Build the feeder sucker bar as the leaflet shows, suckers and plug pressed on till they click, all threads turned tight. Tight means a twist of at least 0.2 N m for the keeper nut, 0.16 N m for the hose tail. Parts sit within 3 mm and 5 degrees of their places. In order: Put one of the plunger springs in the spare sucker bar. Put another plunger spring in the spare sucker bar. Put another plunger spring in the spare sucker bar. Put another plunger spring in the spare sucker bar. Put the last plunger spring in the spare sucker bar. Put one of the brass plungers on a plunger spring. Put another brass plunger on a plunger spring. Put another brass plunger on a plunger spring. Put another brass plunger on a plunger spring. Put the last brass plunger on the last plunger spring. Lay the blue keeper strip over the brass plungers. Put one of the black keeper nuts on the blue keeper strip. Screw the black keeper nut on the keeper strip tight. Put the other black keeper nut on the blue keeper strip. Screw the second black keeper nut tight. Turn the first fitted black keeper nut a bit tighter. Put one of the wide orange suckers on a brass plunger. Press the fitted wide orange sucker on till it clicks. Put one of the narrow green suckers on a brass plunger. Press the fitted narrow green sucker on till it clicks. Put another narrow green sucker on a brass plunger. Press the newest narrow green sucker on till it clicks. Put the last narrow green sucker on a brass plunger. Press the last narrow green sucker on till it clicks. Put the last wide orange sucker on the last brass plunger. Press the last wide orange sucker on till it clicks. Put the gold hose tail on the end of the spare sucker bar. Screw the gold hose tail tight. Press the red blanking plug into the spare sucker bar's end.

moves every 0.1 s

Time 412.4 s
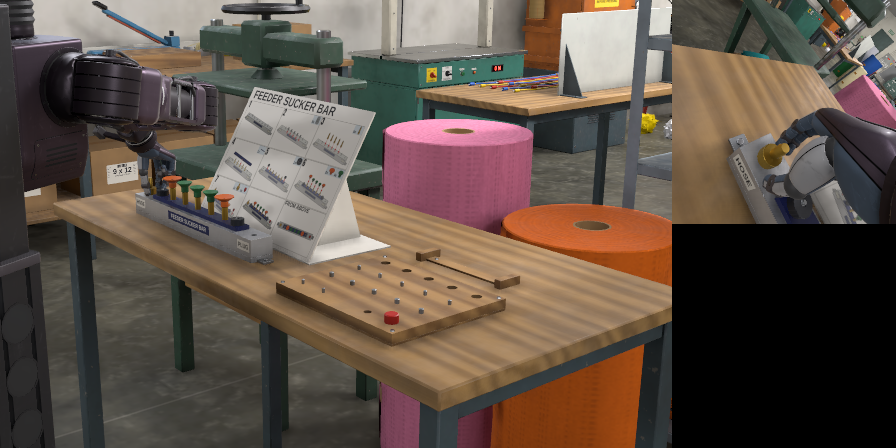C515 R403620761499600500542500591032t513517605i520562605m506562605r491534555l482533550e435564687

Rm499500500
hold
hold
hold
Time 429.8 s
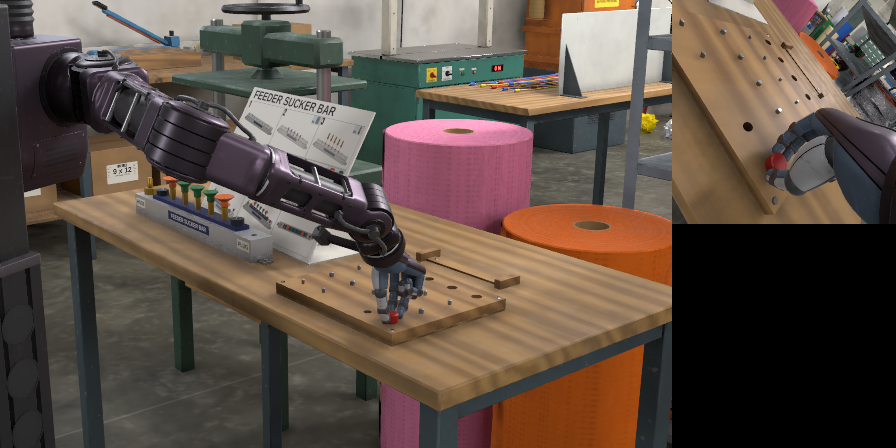C515 R521624590500600500553500585016t513524604i520552605m506552606r492535550l482534545e454553548

R490472520
R481477538500499500500
R476485550500497500500
R475492554500497500500t500509498i499497499
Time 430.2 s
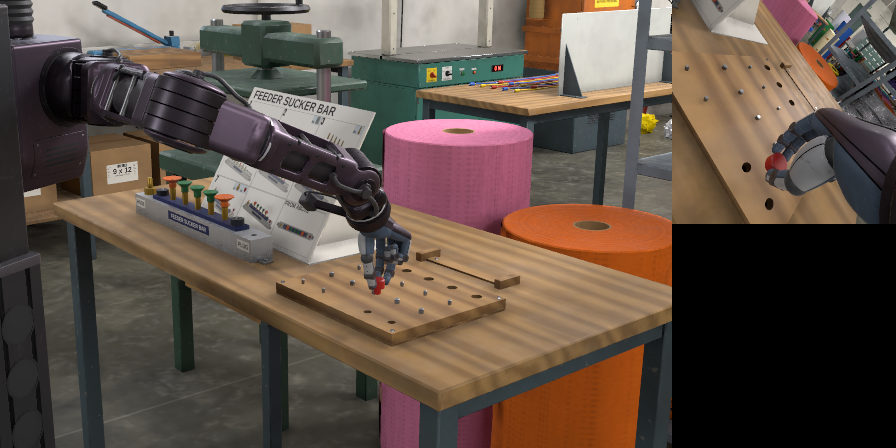C515 R514615602500600499551500586016t513524604i520552605m506552606r492535550l482534545e454543548

R474496555500497501500t500510498r499501499l500500499
R472498556501497501500i499496499m499495498r499501498
R471498556501496501500l500501499e523497519
R471498556501496500500t501510497l500501499e521511516
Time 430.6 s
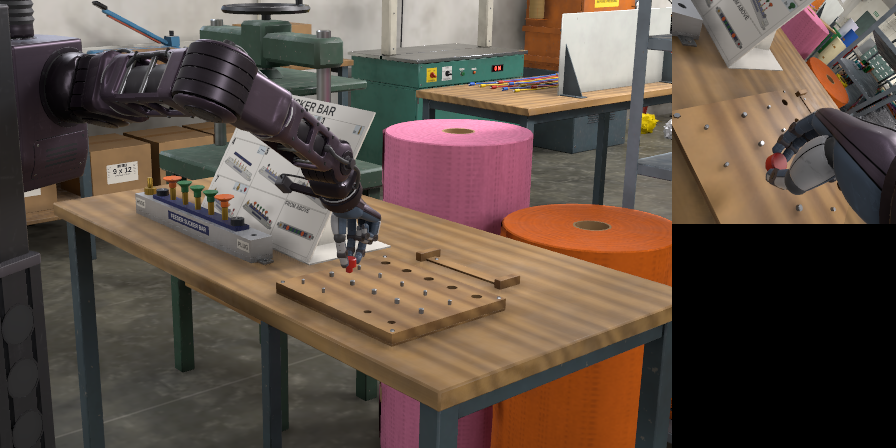C515 R504614624500600499547501588016t513524605i520553605m505552606r491536548l482534544e463536555

R472498555500496500500e522518516
R471498554500497500500e525520522
R470498552500497500500e526519525
R469498552501496500500
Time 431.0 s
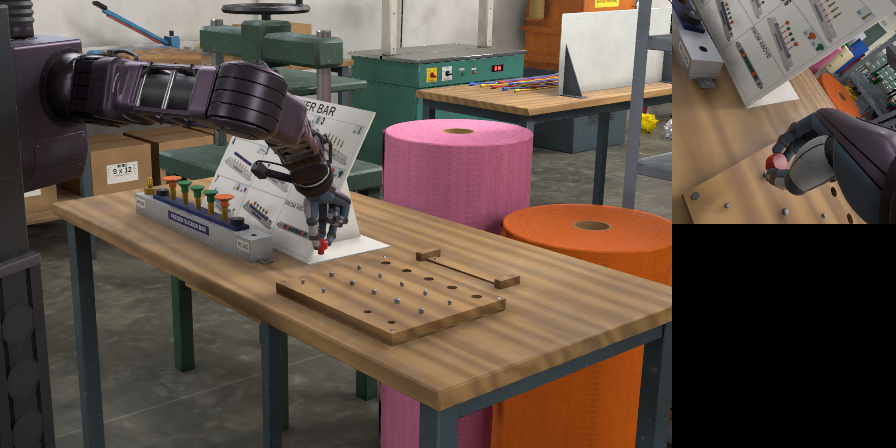C515 R492613645500600499542501591016t513524604i520553605m505552606r491536548l482535543e473544563

R469498552501496500500
R467499552501496500500t500508498
R466498551500497500500t500507498i499497499m500496499
R464498549500498500500l501499501
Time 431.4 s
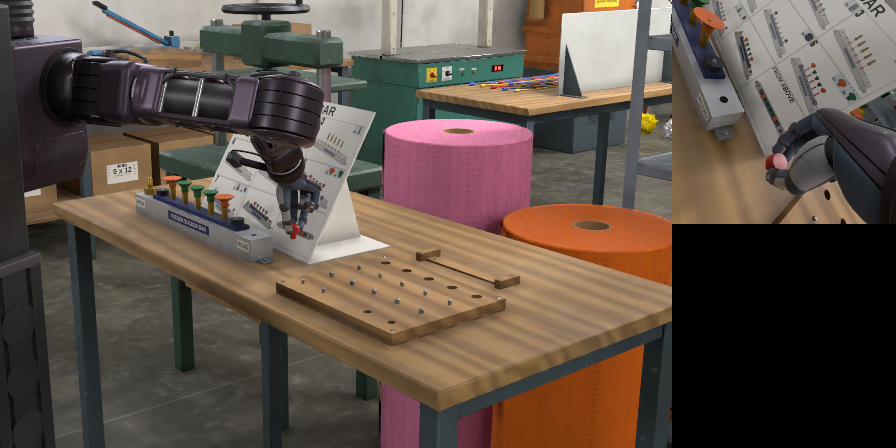C515 R480613666500600500537500593016t513524604i520553605m505553606r491536548l482535543e485549581

R461499546500498500500r500500501
R461501542t500509498i500496499m500495498
R468507532
R479512520r500500499
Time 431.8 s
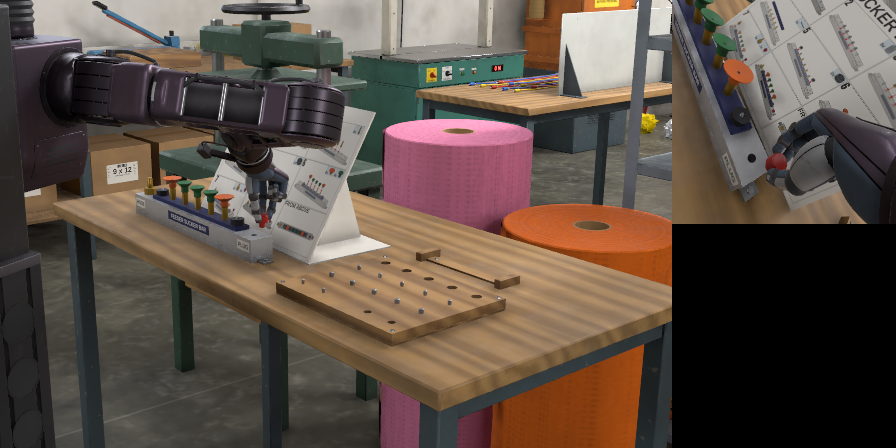C515 R465613682500600500536500593016t512524604i520553605m505553606r491536549l482534544e491555603

R489510508t500507498i499497499e501505516
R496504502e501498505
Rr500500501e500498500
hold
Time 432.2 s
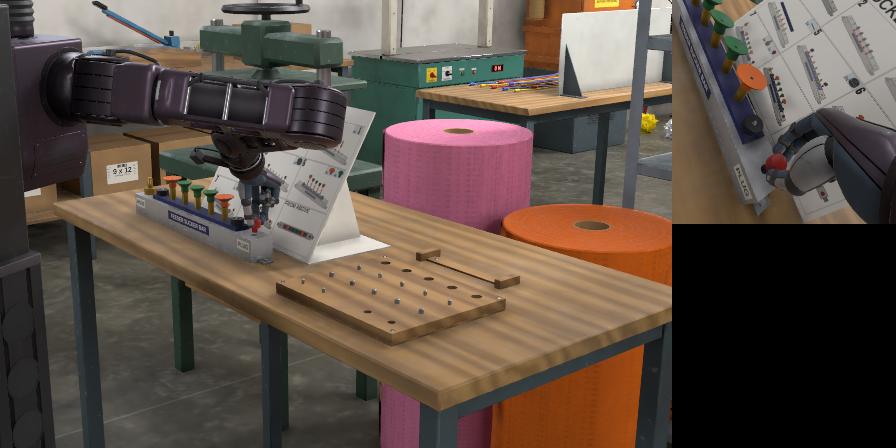C515 R463616684500600500536500593016t512524604i520552605m505552606r491536548l482534544e491556608

hold
hold
hold
hold
R499500499
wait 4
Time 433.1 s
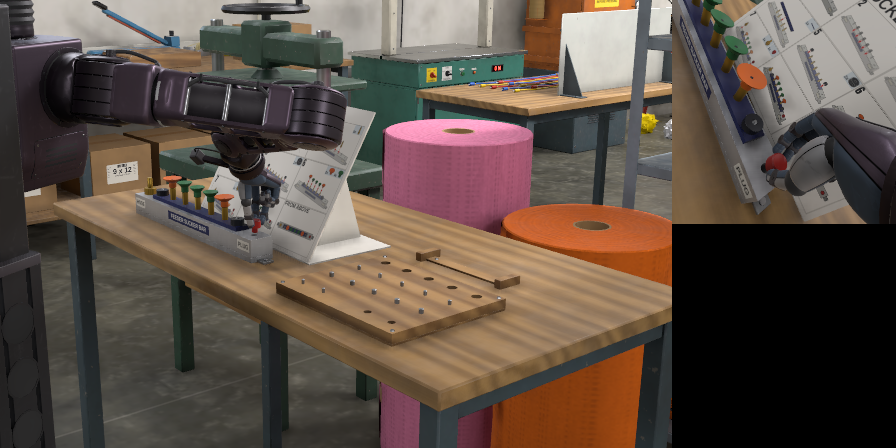C515 R463616684500600500536500593016t512524604i520553605m505552606r491536549l482534544e491556607

R498501499502500499500
R497502499
hold
R498502500
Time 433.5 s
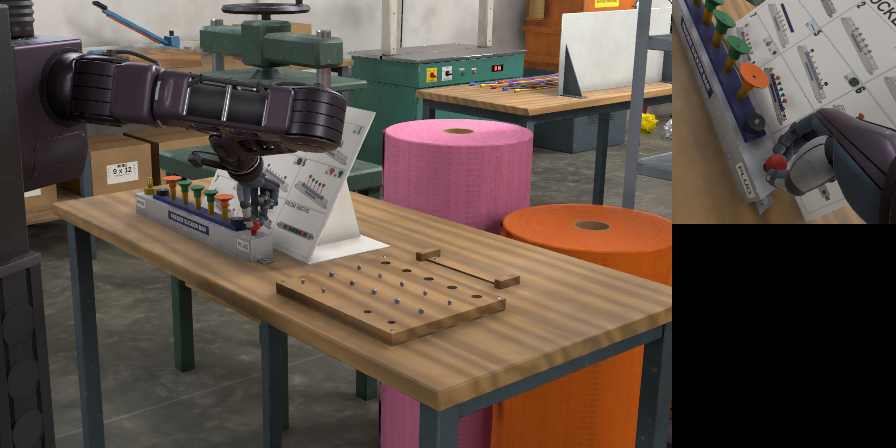C515 R462617684501600502536498593016t512524604i520553605m505552606r491536549l482534544e491556607

R499502501
R499502501
R499502500
R499502500
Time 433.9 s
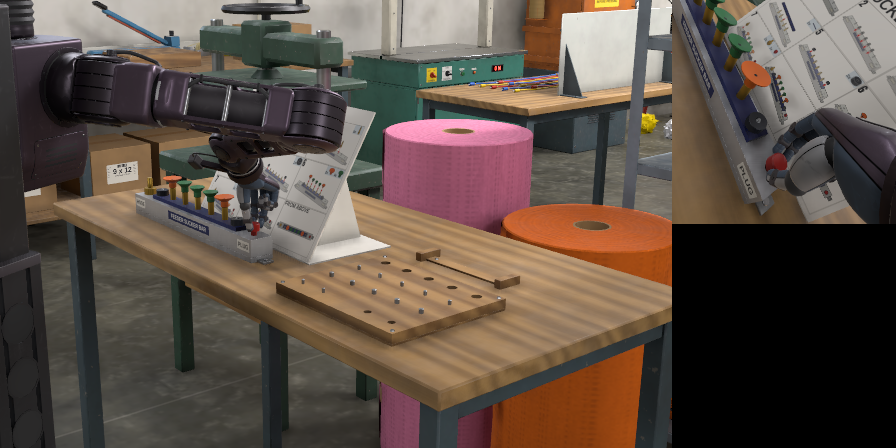C515 R462617684501600502536498593016t512524604i520552605m505552606r491536549l482534544e491557607

hold
hold
Rt500510498i500496499
R499502500t501516496i499493498m500492497
R499503500t502521493i499491497m500490496r500500499
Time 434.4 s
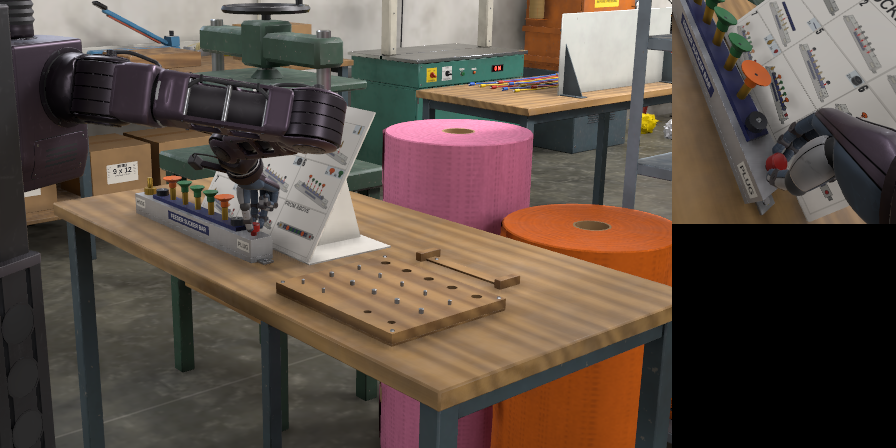C515 R462618684501600502536498593016t512524604i520552605m505552606r491536549l482534544e491557607

R500505500t502522492i498490496m500489495l500501499
R500506500t502524491i498489496m500487495r500501498
R500506500t503526490i498488496m499486494
R499507500m499486494
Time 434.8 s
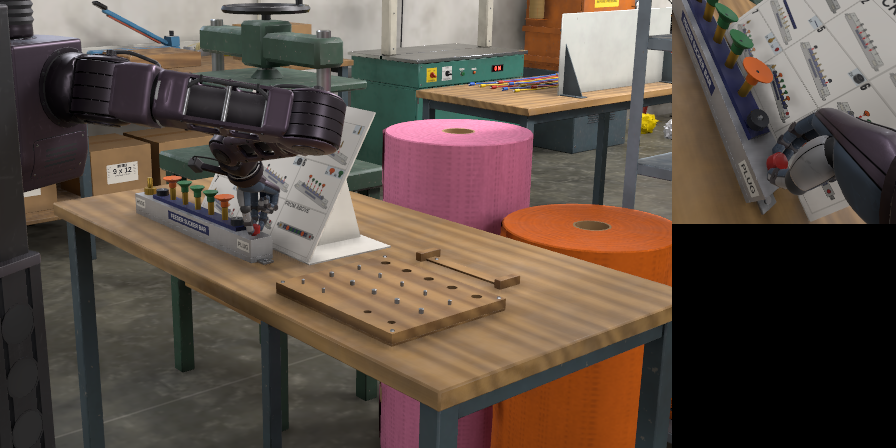C515 R462619684501600502536498593014t512525604i520551605m505552606r492536547l482535543e491557607

R500508500
R500509500t503526489
R500509501
R500508500
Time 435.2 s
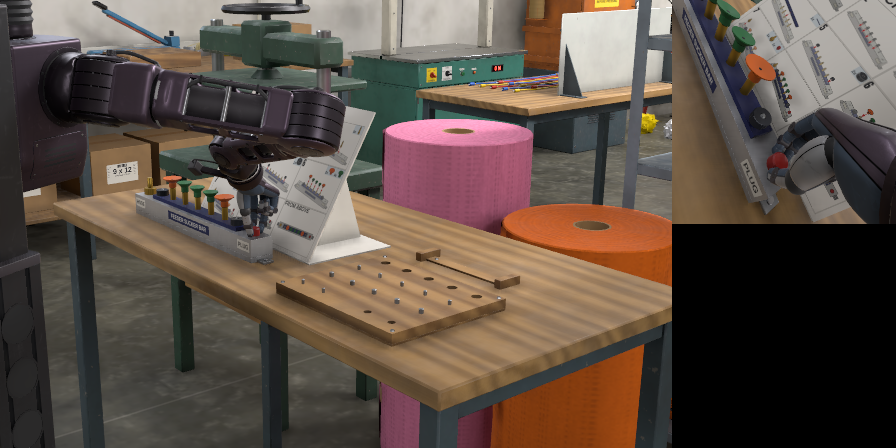C515 R462620684501600502535498593013t512526604i520551605m505552605r492536547l482535543e491558607

R500509500
R500510500
R501511500499500500500
hold
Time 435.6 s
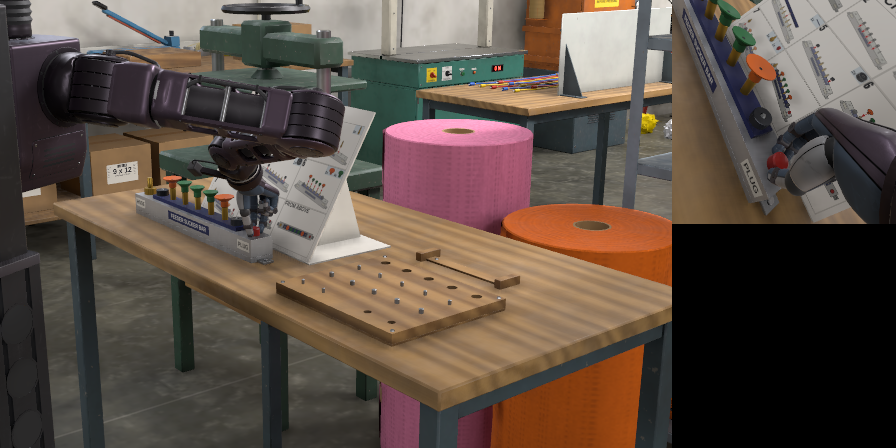C515 R462620684501600503535497594013t512526604i520551605m505552605r492536547l482535543e491558607

hold
R501509500t503525490i498489496m500487494
R500506500t503523492i498490497m500488495
R500504500t502521492i498491497
R500502500t502520493m499489495
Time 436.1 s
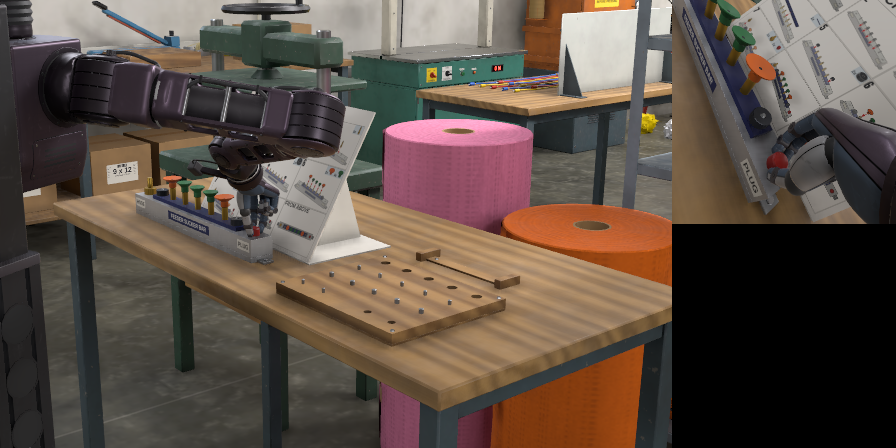C515 R462620684501600502535498593014t513525604i521551605m505552605r492536547l482535543e491558607

R500500500i498492497
R500499501t502519493
Rt502519494m500490496
hold
Rt502519494
R500500500
hold
